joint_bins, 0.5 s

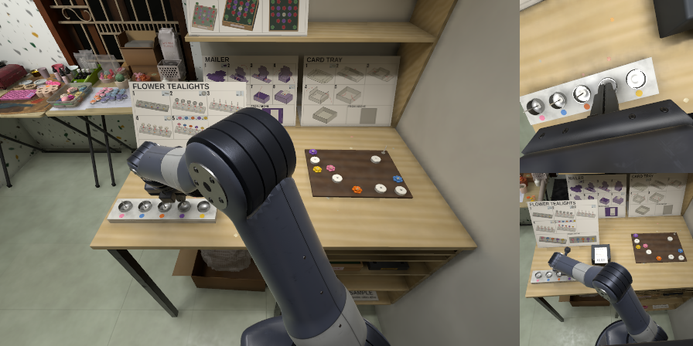R joints -43 40 75 -17 54 59, 495 336 73, 31 -4 -95, -11 -99 1, 1. Torso joints 424. Base. Head -6 45. Camera 22 146 632, 70 -7 -71, -10 -99 0

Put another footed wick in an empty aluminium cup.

128 133 131 126 120 132 0 128 128 128 128 128 128
